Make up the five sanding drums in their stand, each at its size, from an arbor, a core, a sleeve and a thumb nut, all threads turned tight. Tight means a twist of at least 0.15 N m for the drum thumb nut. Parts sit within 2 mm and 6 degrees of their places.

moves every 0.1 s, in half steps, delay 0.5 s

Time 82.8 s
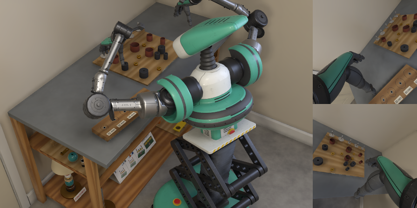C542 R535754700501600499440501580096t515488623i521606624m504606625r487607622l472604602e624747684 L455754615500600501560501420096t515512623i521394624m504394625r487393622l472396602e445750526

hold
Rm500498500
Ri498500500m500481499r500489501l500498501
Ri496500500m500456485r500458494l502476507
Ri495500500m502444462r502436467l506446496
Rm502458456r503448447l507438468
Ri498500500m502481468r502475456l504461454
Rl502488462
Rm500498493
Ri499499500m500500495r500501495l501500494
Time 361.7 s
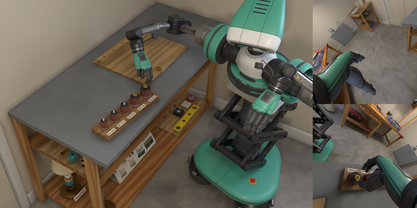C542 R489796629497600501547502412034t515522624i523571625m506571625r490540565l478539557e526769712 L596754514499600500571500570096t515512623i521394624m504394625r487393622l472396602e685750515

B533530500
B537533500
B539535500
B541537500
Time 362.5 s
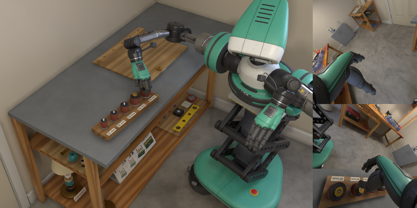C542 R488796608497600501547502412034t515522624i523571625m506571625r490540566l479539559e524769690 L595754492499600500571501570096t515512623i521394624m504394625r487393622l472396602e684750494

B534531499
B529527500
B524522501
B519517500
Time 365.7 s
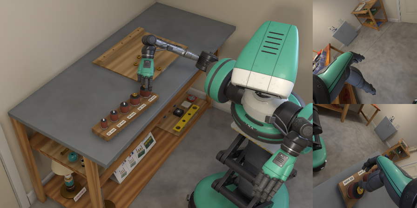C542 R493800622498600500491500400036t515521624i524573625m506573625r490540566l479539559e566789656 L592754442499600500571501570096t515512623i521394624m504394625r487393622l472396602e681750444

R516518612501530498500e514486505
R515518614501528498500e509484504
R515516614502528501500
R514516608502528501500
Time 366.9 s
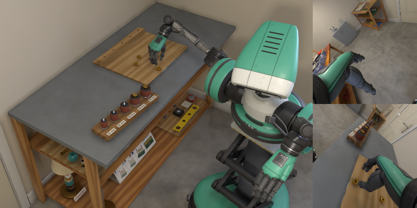C542 R503811689499600500436499423036t515521624i524573625m506573625r490540566l479539559e576785657 L592754442499600500571501570096t515512623i521394624m504394625r487393622l472396602e681750444

hold
hold
R503518500
R507538498501502498500
R507548498
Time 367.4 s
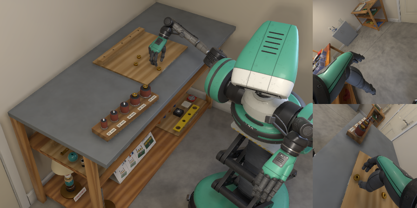C542 R503815691499600501435500424036t515521624i524573625m506573625r490540566l479539559e575785657 L592754442499600500571500570096t515512623i521394624m504394625r487393622l472396602e681750444

R503542500
R500526500
hold
hold
hold
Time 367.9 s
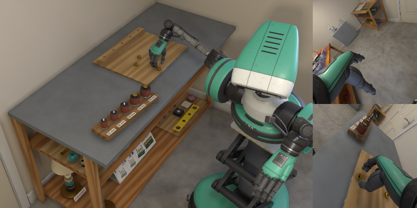C542 R504820691500600501434501425036t515521624i524573625m506573625r490540566l479539559e576787657 L592754442499600500571500570096t515512623i521394624m504394625r487393622l472396602e681750444

Rt500505500i500495500m500495500
hold
Rt500505500i500495500
R502500501t500504500i500495500m500495500
Rt500504500i500495500m500495500
Rt500504500i500495500
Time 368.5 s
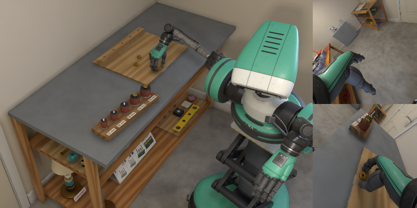C542 R504824691500600501434501425036t515521624i524573625m506573625r490540566l479539559e577789656 L592754442499600500571501570096t515512623i521394624m504394625r487393622l472396602e681750444

Rt500504500i500495500m500495500
Rt500500499i500499500m500499500
Rt500506498i500498499m500498499l500500499
Rt501512497i499496499m500496498r500500497l500500497
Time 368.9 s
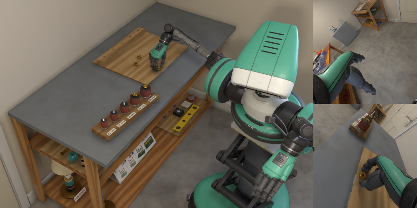C542 R504824691500600501434501425025t515527624i524567625m506567625r490540566l479539559e577789656 L592754442499600500571500570096t515512623i521394624m504394625r487393622l472396602e681750444

Rt501515496i499494498m499494497
Rr500500497
Ri499492497m499493497r500500497l501501498
Rm500493498l501501498
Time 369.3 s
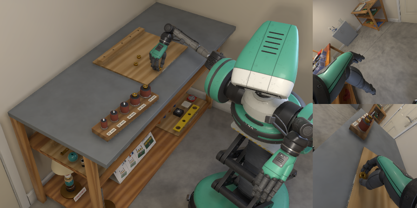C542 R504824691500600501434501425020t515528625i524563626m506563626r490540566l479539559e577789656 L592754442499600500571500570096t515512623i521394624m504394625r487393622l472396602e681750444

R498486496i499493498r500500497l501501498
R494466491r500500497l500500498
R486458472500498500500
R474464448r500501497l500500498
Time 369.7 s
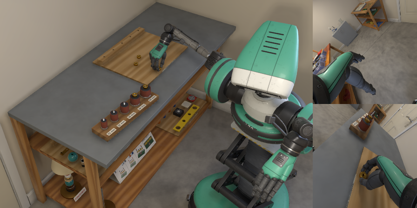C542 R504824691500600501434501425017t515531624i524563625m506563625r490540563l479540557e577789656 L592754442499600500571500570096t515512623i521394624m504394625r487393622l472396602e681750444

R464474428500496500500
R460480423
R464484431499498502500r499501499l500501499
R472488447497498500500
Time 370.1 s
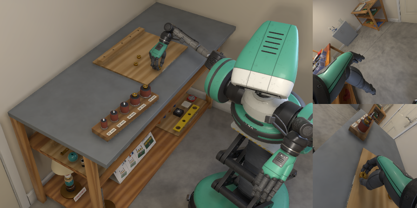C542 R503821690500600501434501425017t515530624i524563625m506563625r490540560l479541554e577789656 L592754442499600500571501570096t515512623i521394624m504394625r487393622l472396602e681750444

R484492468
R494496485t502513496m500493497r500502499
R498500496
R500500500
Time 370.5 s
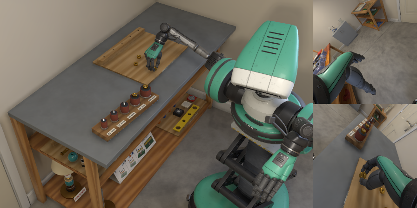C542 R497815677500600502436502423017t515530624i524563625m506563625r490541557l479541552e577791655 L592754442500600500571500570096t515512623i521394624m504394625r487393622l472396602e681750444

hold
R492496487
R480492460500498500500e499496502
R466486432500496500500e490500500
